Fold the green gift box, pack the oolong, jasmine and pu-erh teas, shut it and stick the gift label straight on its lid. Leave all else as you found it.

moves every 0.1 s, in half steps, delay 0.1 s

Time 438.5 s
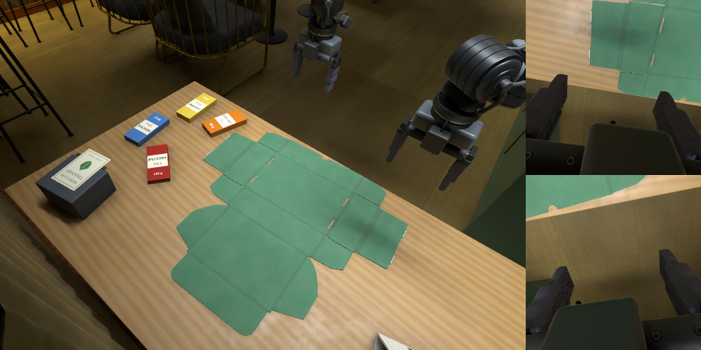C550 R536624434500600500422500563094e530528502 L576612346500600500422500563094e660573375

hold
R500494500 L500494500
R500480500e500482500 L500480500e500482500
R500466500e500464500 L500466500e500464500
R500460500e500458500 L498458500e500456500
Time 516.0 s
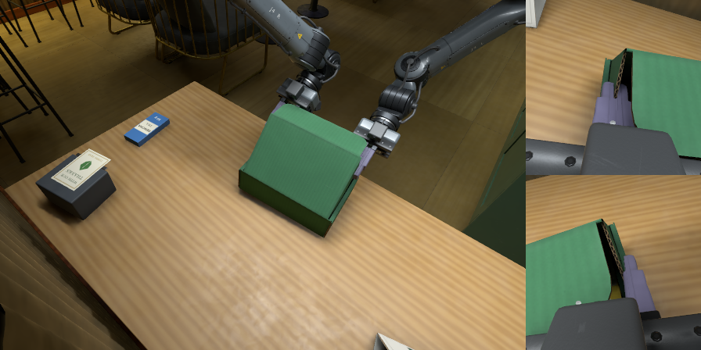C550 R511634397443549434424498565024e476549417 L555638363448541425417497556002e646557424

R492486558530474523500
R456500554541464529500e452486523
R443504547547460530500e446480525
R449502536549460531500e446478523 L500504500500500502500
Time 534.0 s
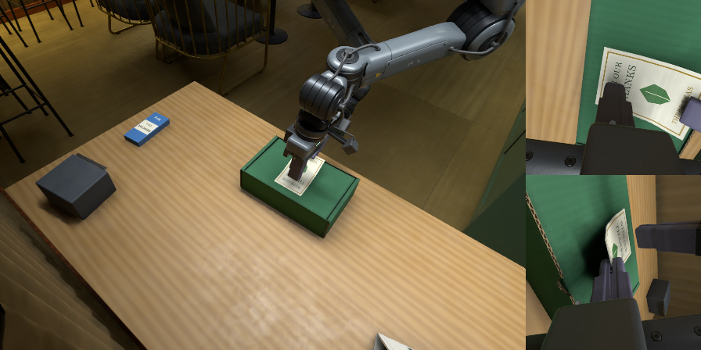C550 R533645384449550430471413460000e529567475 L522646367488599494558512581000e606569405

R502506500 L500526500
R502502500500500500510 L500518500
L502510500
hold
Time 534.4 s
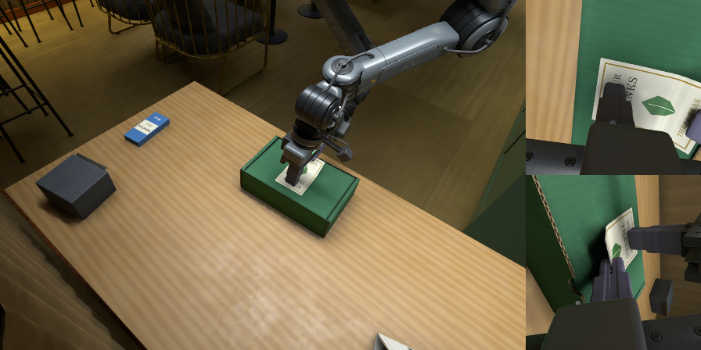C550 R534646384449549430471413460000e530567475 L522650368488599494558512580000e605569406

hold
hold
hold
R502498502
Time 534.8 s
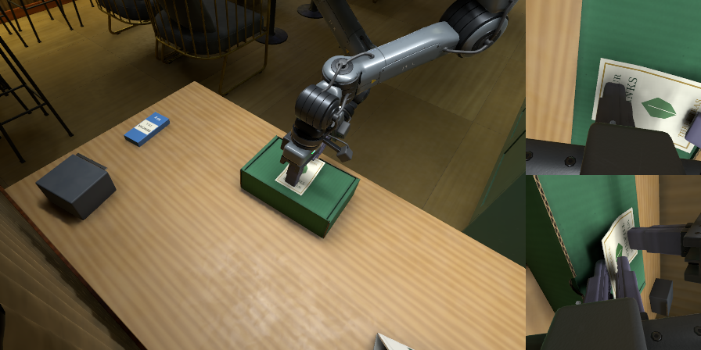C550 R534646384449550430471413460010e530567475 L522650368488599494558512580000e605569406

R506494509
R513490523500500500540 L502504500
R524474548500502498540 L505492503
R527458573501502496540 L512480513
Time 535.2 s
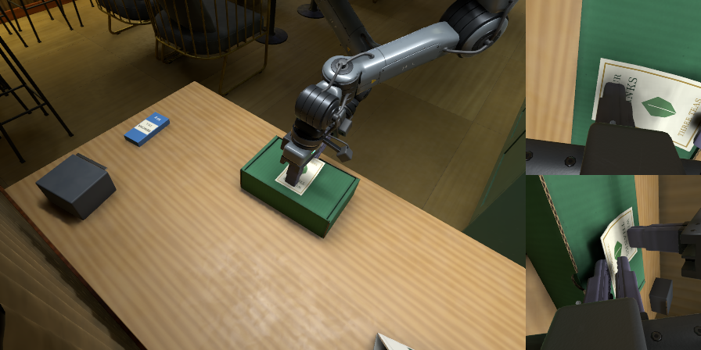C550 R536644387449550430471413460010e530566480 L522650368488599494558512580000e606569406

R495454583501508486540e474478595 L526482532
R450456579503516474540e445472603 L533498548
R423458575504518470500 L521516535
R417458572502518470500 L507524514
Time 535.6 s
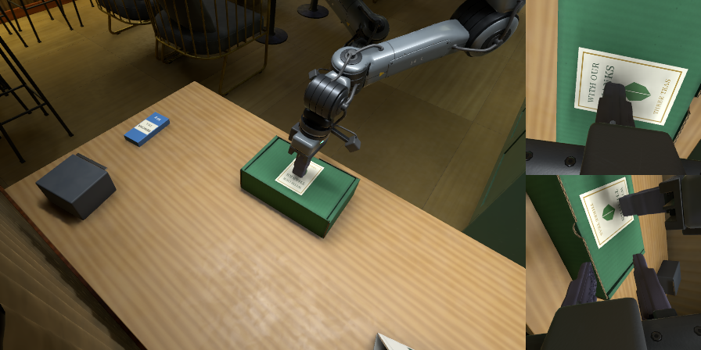C550 R532634405451559435455420461050e519560501 L527648375488599495558511580000e612569409

R417458572502518470500 L505504505
R426460568502516470500 L510478512
R456476542502510482500 L524482530
R487492512 L534500544e534494522
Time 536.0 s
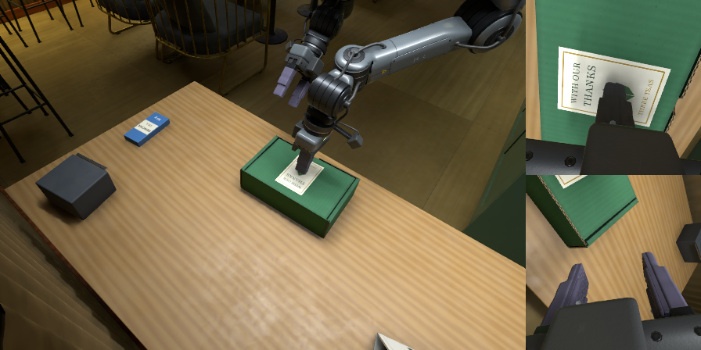C550 R515626420458570443434433466060e502551516 L529647378488599494558512580000e616568410

R502500498498502500500 L530518533
L511526515
L498518502
R500500498
